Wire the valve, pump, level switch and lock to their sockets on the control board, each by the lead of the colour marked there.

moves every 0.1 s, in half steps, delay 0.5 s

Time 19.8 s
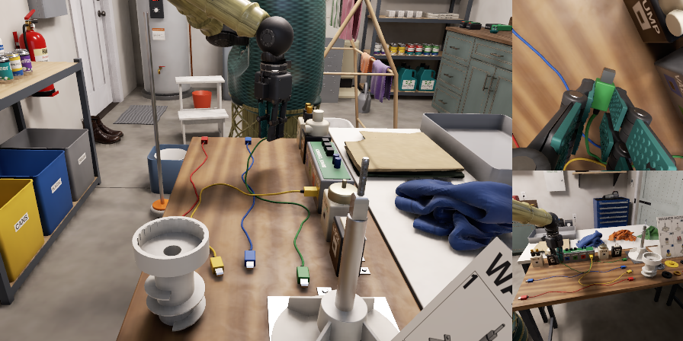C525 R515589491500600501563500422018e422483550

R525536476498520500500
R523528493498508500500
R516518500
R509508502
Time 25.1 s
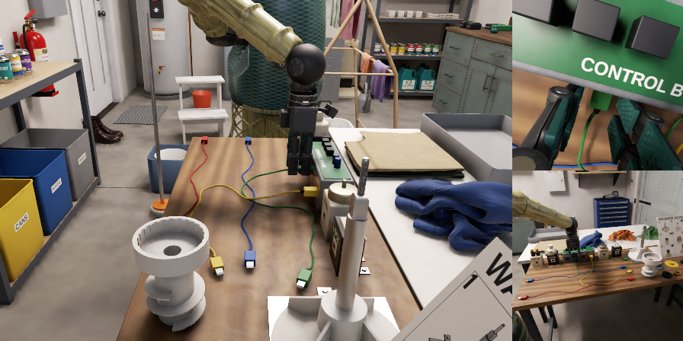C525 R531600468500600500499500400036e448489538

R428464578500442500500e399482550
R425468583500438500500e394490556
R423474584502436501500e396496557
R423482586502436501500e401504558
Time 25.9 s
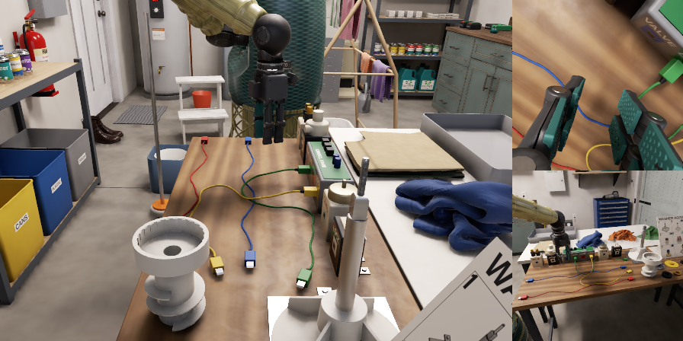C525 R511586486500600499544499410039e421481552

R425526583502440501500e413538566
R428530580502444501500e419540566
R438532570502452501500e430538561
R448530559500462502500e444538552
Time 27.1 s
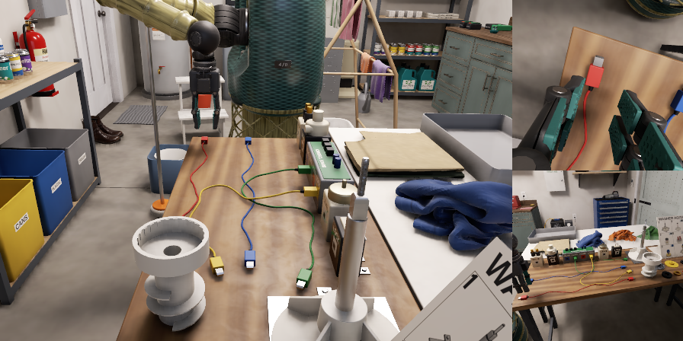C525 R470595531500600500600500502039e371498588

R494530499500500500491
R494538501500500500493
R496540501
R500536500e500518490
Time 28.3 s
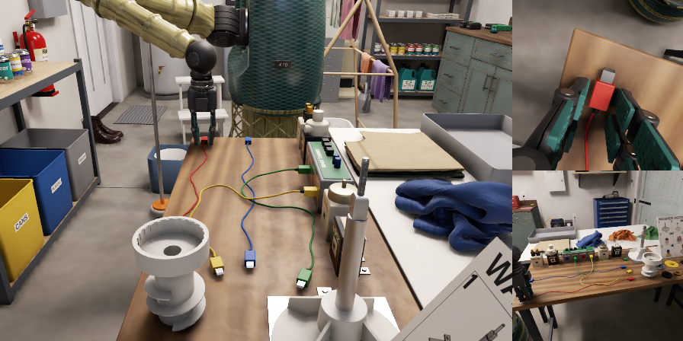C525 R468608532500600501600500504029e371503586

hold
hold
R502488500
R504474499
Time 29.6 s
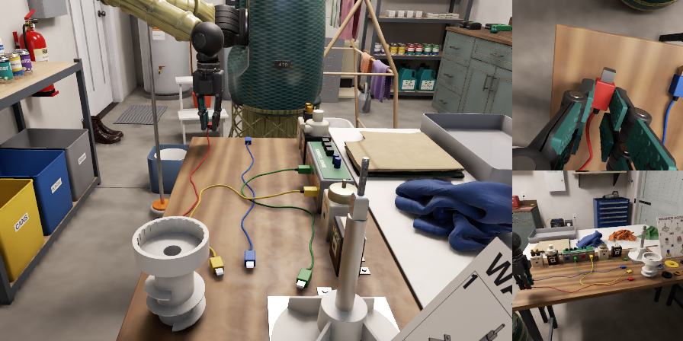C525 R475594528500600500598500482018e375496585

R575504462498570500500e580474448
R575510462498568500500
R575518462500568498500
R571526463500564498500e581490452
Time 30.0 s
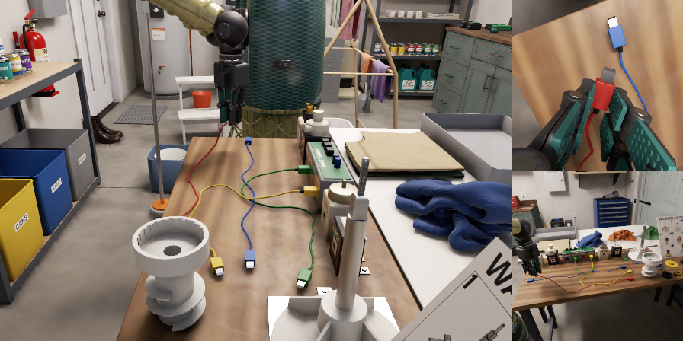C525 R491588520500600501578501437018e390486573

R566530468498554499500e576498456
R555536479498538499500e562502465
R542536488500522498500e547510473
R528528496e530510481
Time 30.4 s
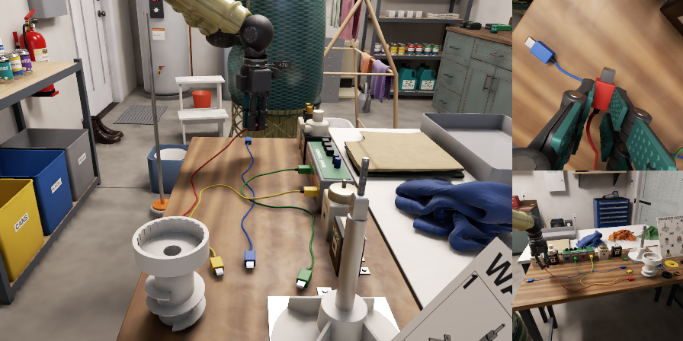C525 R507590511499600501537501407018e408480561

R516518498500502500500e516508488
R508508500e507504494
Re501502498
hold
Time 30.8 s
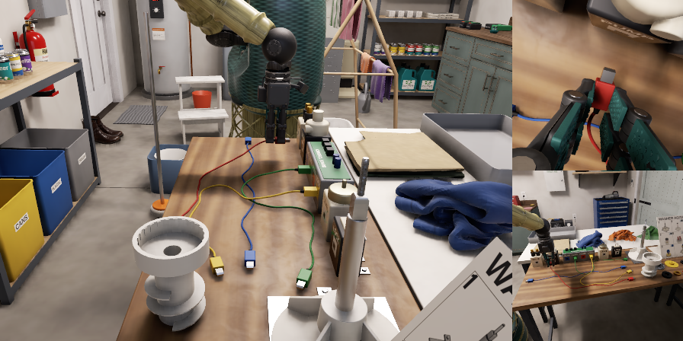C525 R520597506500600500502500400018e425478552

hold
hold
R502498501
R507498503
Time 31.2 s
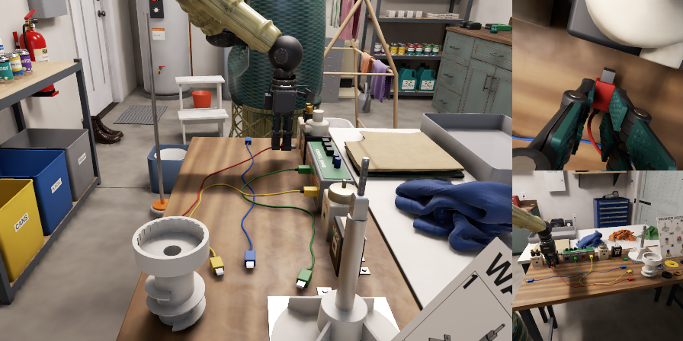C525 R523600505500600500500500400018e429480549

R511498504
R513498505
R515498505
R515498503
R516498500
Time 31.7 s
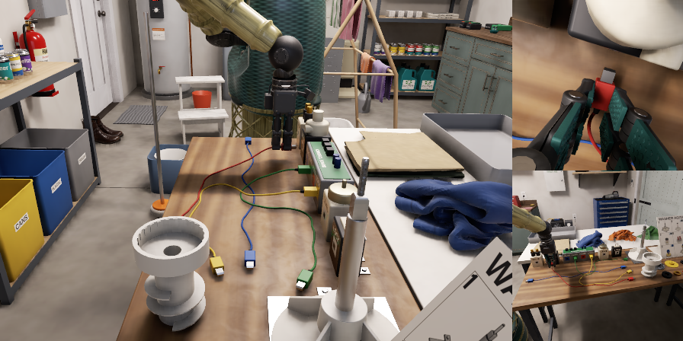C525 R523600505500600500500500400018e429480548

R518500500
R521500501
R521500501498502500500e517500494
R523500501e517504492
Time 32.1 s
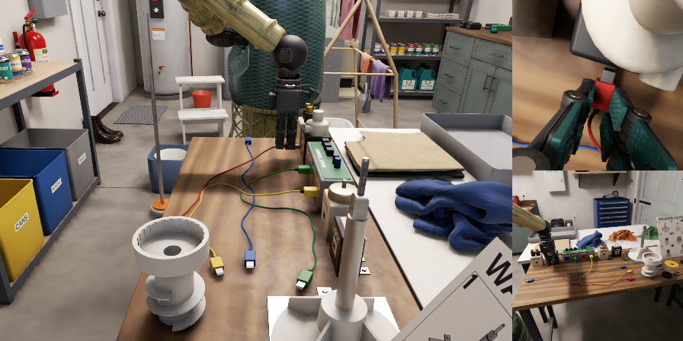C525 R526600506500600500500500400018e432479548

R525500502500500500500
R521500501
hold
R515500501
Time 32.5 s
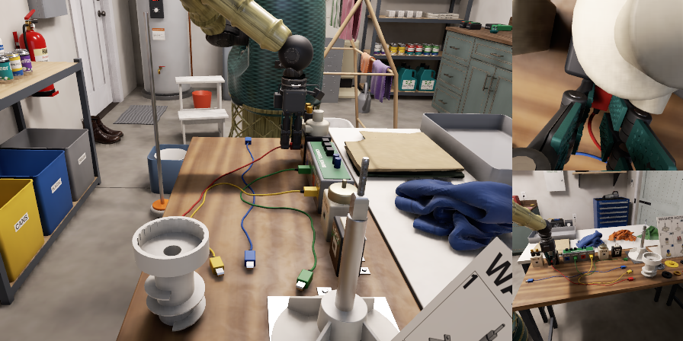C525 R529600506499600500500500400018e435479547

R509500502
R502500501
R500500502
R498500500
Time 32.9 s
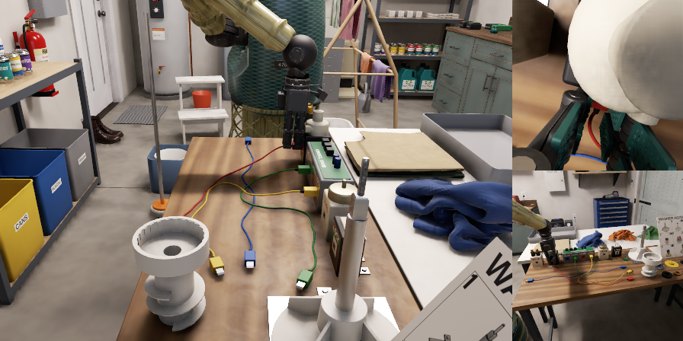C525 R531600506498600500499500400018e438479546

hold
R499500502
hold
R498500500500500500518
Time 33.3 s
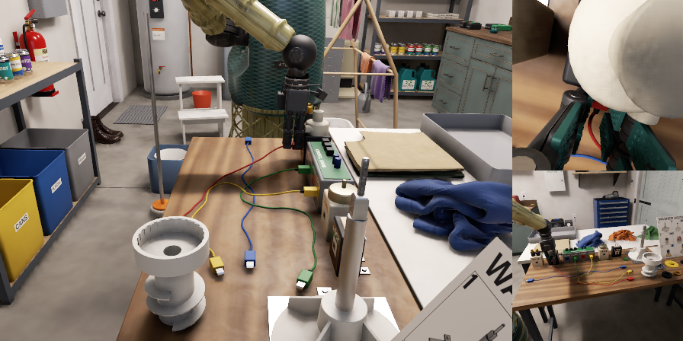C525 R531600506498600500500500400018e437479546

hold
hold
R500500502
hold
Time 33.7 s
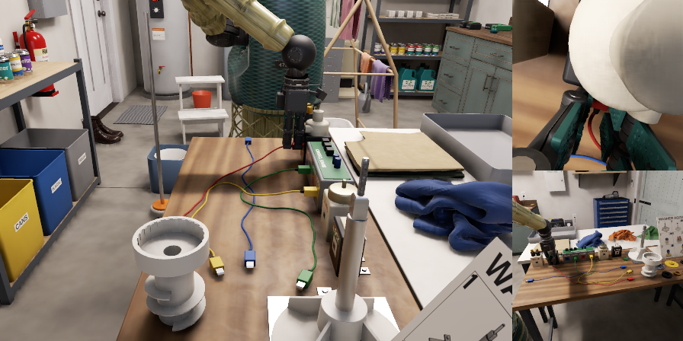C525 R531600506499600500500500400018e436479546

hold
hold
R496490499
R490478500500498500500
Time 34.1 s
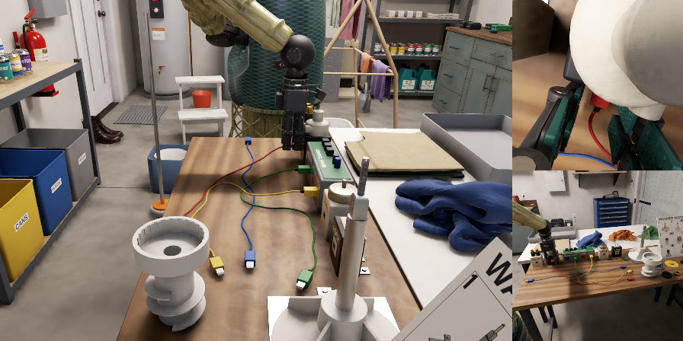C525 R530600506499600500499500400036e436479546

R481468506500490498500
R470462511500480498503e454496523
R463468519500464500500e446502523
R461478526500450502500e443508521
R462486531500440502500e445512521
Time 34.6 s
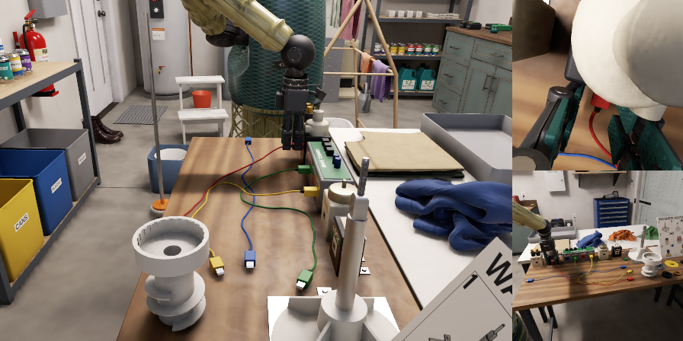C525 R530599506499600500500500400036e436479547

R463490533502434501500e445514521
R465494533502434500500e447516520
R468498532500434500500e453518517
R473500535500434502500e459518516
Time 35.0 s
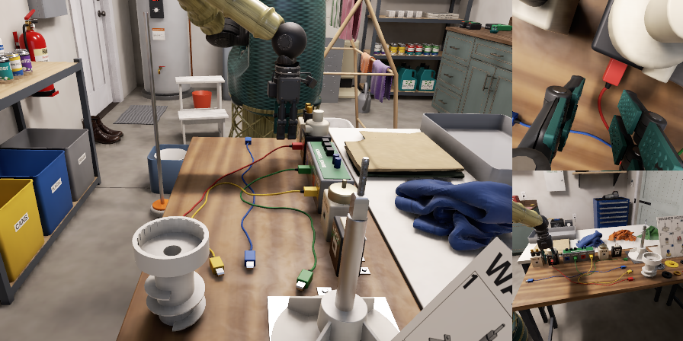C525 R524592508500600500515500401039e427477551

R475502535500434502500e462518515
R475508535500434502500e462522513
R472512537500434500500
R466518541500438500500
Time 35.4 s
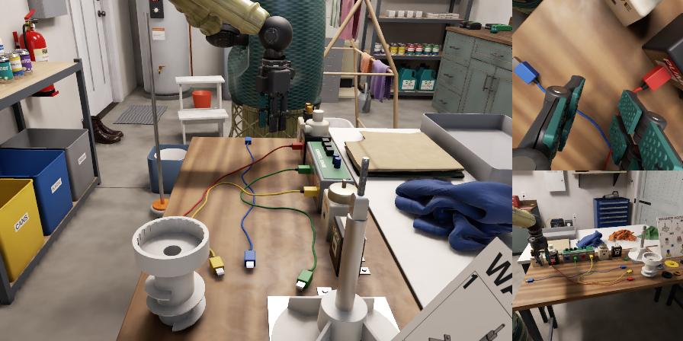C525 R516590515500600500558500419039e415480556

R464520541500444502500
R471518533500456502500e467522516
R480514521500472500500
R490508511502486500500
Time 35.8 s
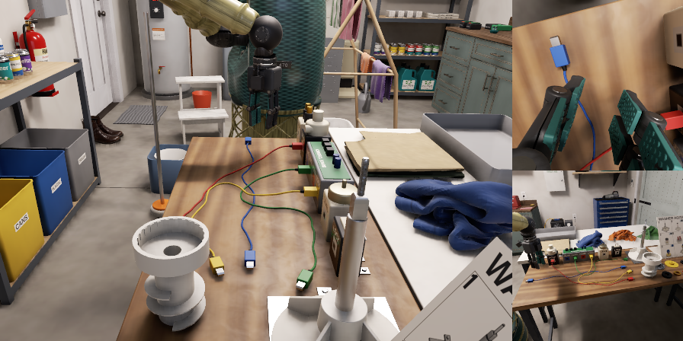C525 R510590523500600500590500456039e406484559

hold
hold
R500508500500502500497
R496518501500500500500
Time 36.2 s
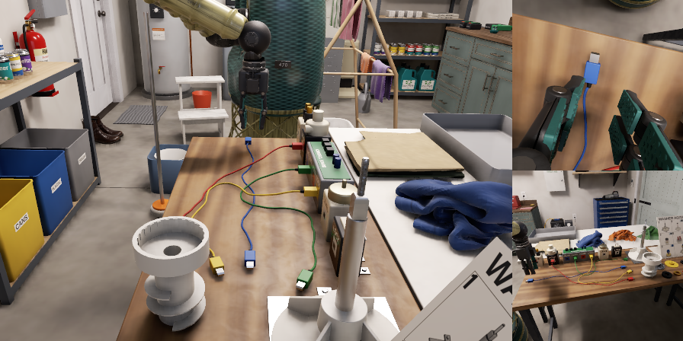C525 R503594531500600499600500496039e398489563

R494530501500500500491
R496540499500500500493
R498542500e503522485
R498536500e503520487
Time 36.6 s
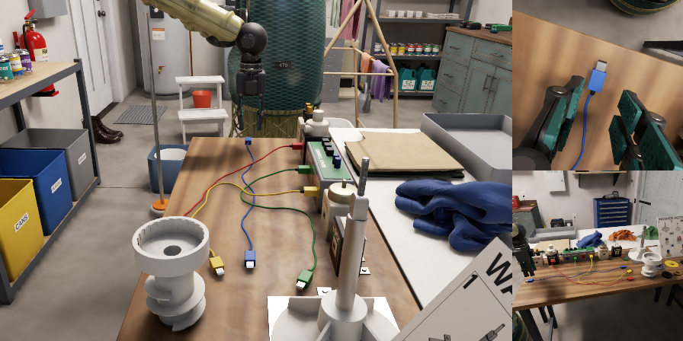C525 R502595532500600500600500502039e396490564

R498526500e502514491
R500516500e503508495
Re501504498
hold
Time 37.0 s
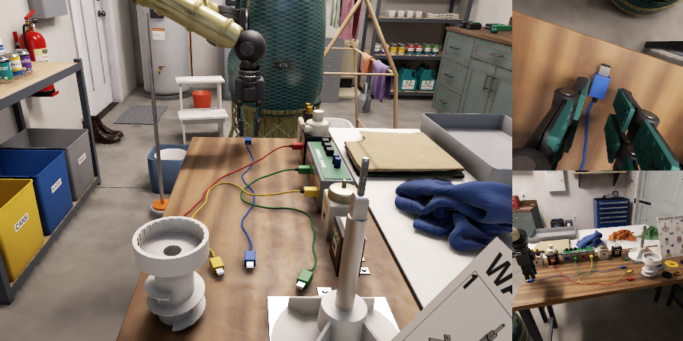C525 R501601532500600500600500502029e396492563

hold
R500500500500500500471
hold
hold
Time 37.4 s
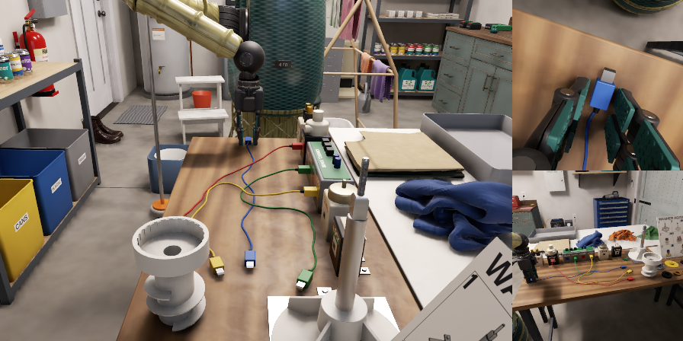C525 R501607532500600500600500502029e397496561

hold
hold
hold
R502488501
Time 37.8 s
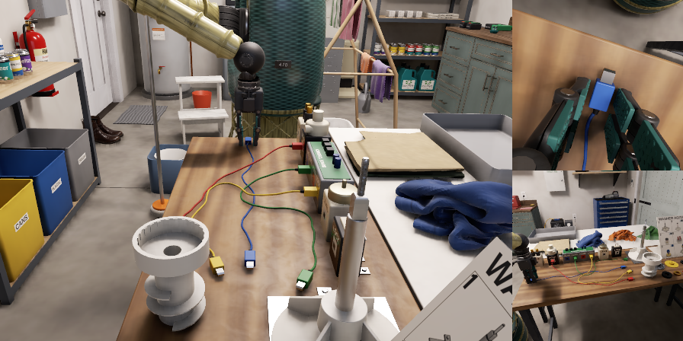C525 R501608532500600500600500502025e397496561

R502476501
R504462501500510500500
R508458500500522500500e502478510
R516466498500538500500e511480502
R522478499500554500500e521480495
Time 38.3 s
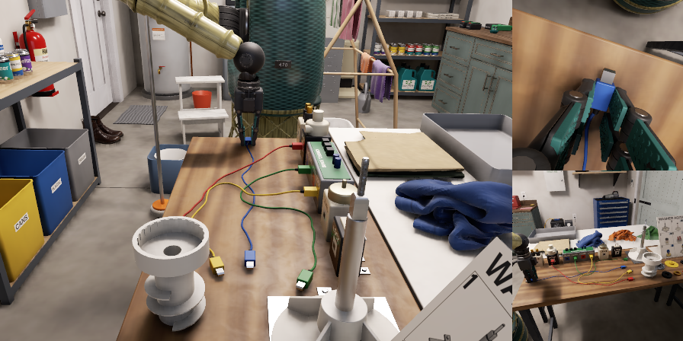C525 R501607532500600500600500502018e397496561

R524486498500562500500e527476492
R527490500500566500500e530478489
R527492500500568500500e530478489
R527492500500568500500e530478489
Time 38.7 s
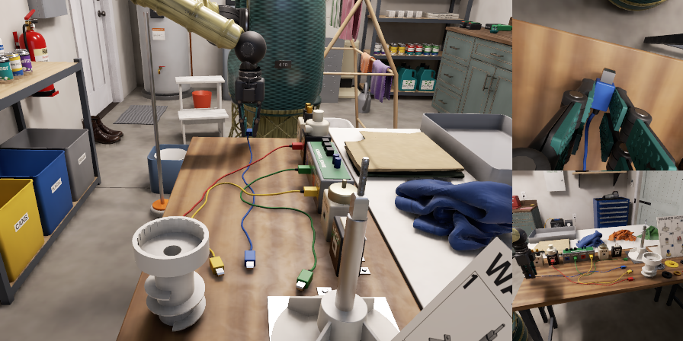C525 R502600532500600500600500491018e397492563

R526492498500568498500e531476491
R526492498500570498500e531474493
R525492500500570500500e533476492
R527492500500568500500e535476492
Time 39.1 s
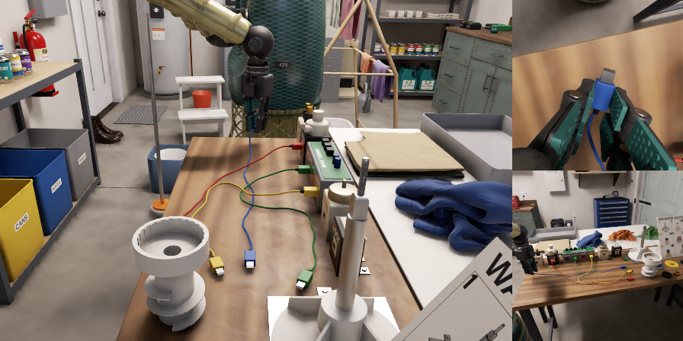C525 R507597532500600500585500447018e402487561

R529496499500562500500e535478492
R529504500500554500500
R529516500500536498500
R529524500500520498500
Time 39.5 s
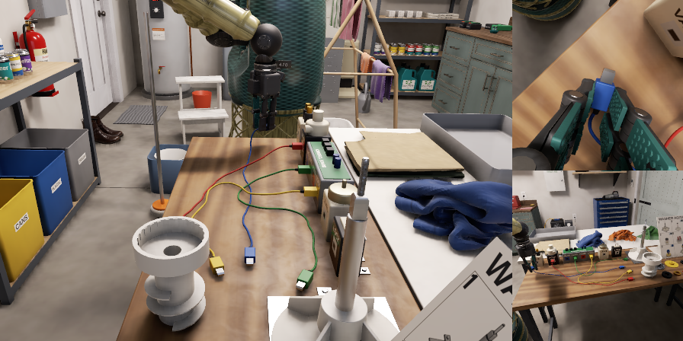C525 R512595532500600500547500412018e409482559

R525524500500510500500
R516516500
R508508500
hold
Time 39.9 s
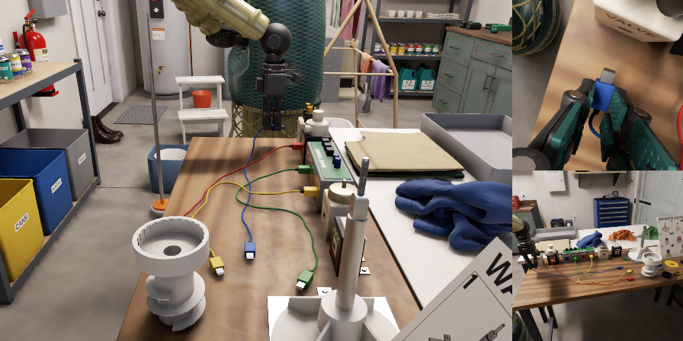C525 R518596531499600500506500400018e417477557

hold
hold
R507498503
R514496505
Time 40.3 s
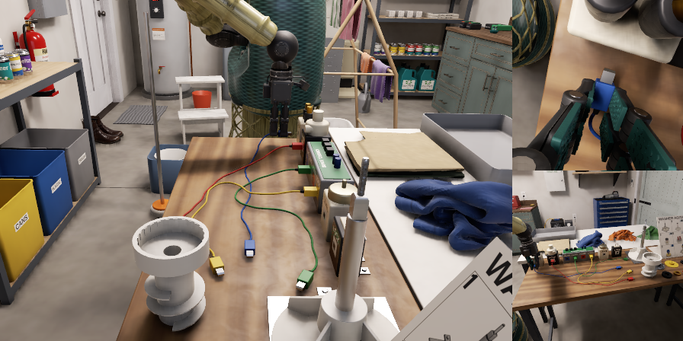C525 R523600531500600500500500400018e423477553

R520496506e512502491
R521498503e512504491
R519500502e517502492
R519500502
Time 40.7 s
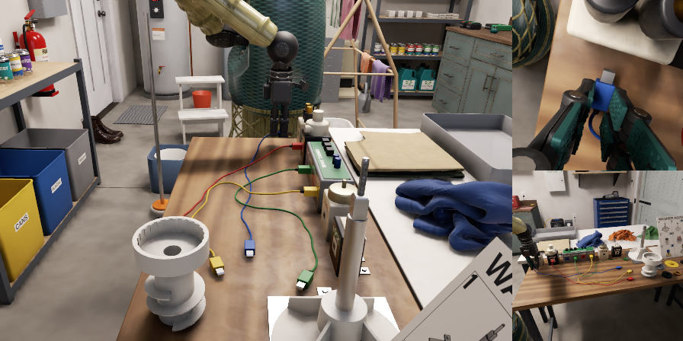C525 R523600531500600500500500400018e424477553

R521498501
R521500501
R523500501
R527500500
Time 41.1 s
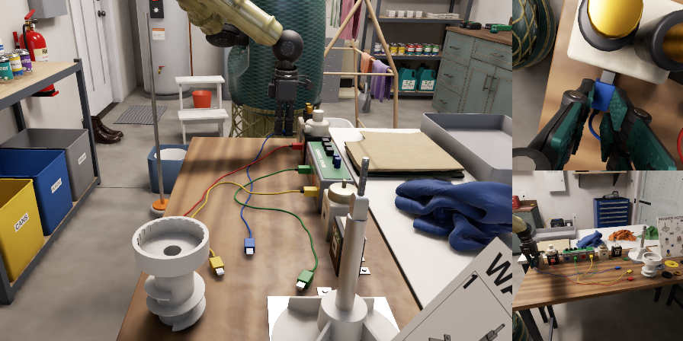C525 R527600532500600500500500400018e426477551

R523500501
hold
R516500500
R508500500
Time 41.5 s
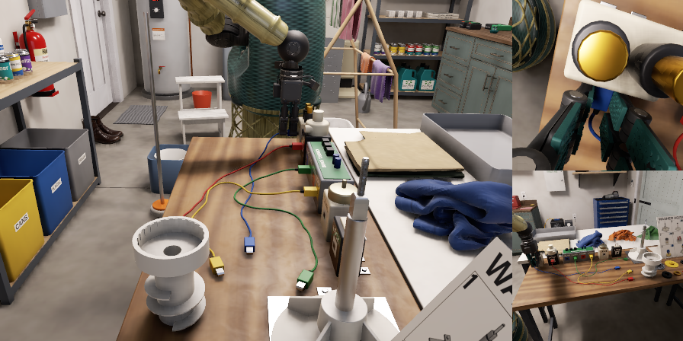C525 R530599532499600500500500400018e430477550

R504500499
R500500500
R498500500
hold
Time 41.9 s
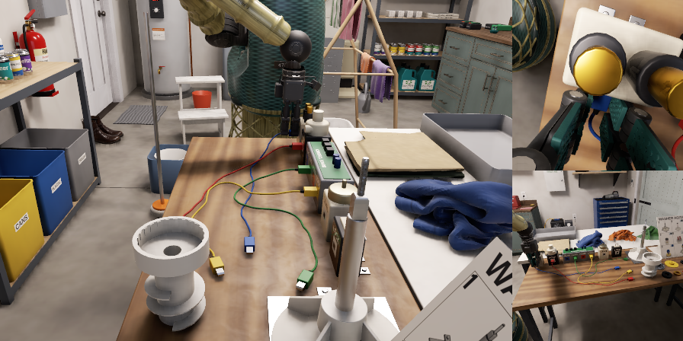C525 R531599532498600500500500400018e433476550

hold
R498500500500500498518
hold
hold
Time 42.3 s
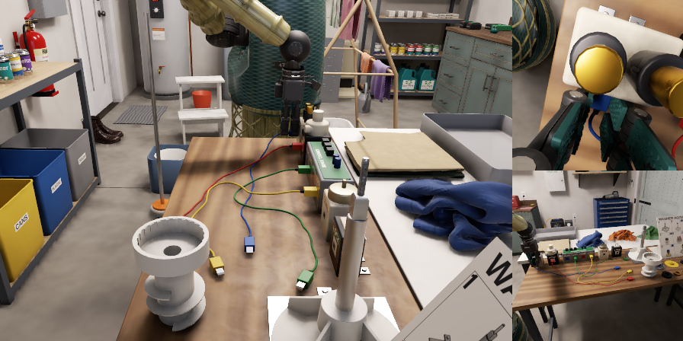C525 R531599532499600500500500400018e432476550

hold
R504500499
Re499506496
hold
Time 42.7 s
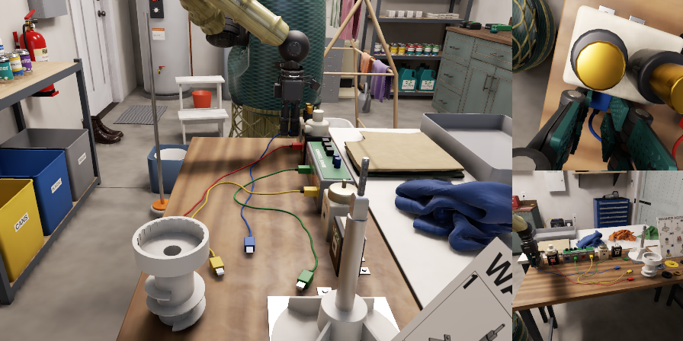C525 R530600532500600500500500400028e431476550

hold
hold
R499496502
R496492501
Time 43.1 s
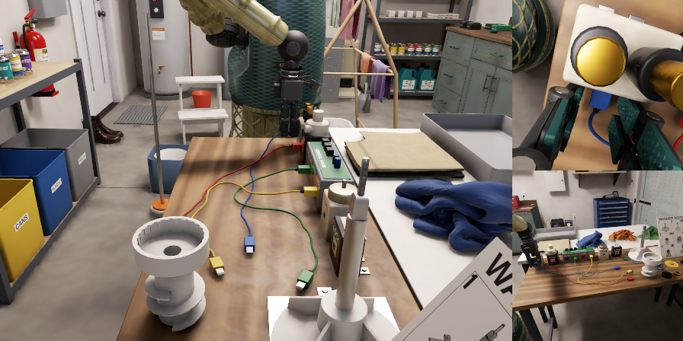C525 R530600532500600500500500400036e431476550

R494486499
R488478494500502502500
R482466477500508502500
R475460456500516500500e469494517
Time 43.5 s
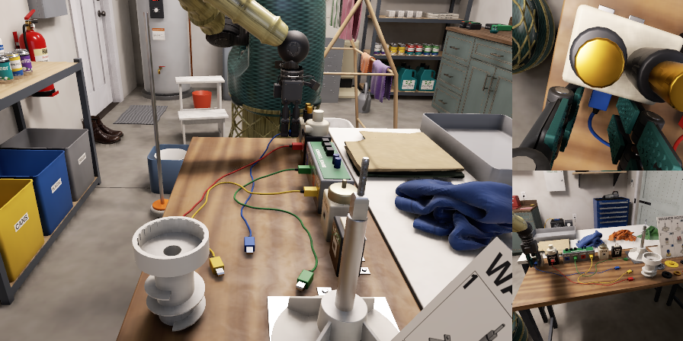C525 R530600532500600500500500400036e430477550

R475464428502528500500e474502510
R475472403502536500503e488504503
R478474388500542500500e500504498
R477474384498544500500e507506494
